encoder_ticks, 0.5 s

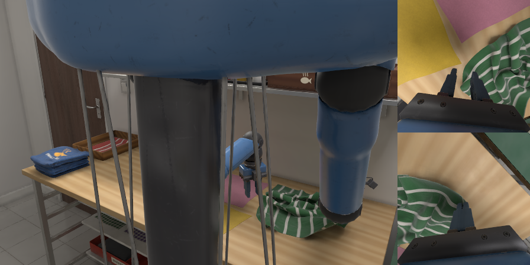R joints -4 22 73 -1 -93 -132, 578 -184 87, 4 -1 -100, -69 -72 -2, 2. L joints -8 19 81 -1 -95 -124, 567 149 108, 10 0 -100, 74 -67 7, 34. Torso joints 799. Base. Camera -512 -288 724, 81 51 -30, 53 -85 -2
2003,2299,2875,2039,994,543,2,1954,2260,2975,2037,972,635,34,799,0,0,2048

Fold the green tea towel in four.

2057,2257,2945,2041,1006,469,1,1954,2260,2975,2037,972,635,34,799,0,0,2048
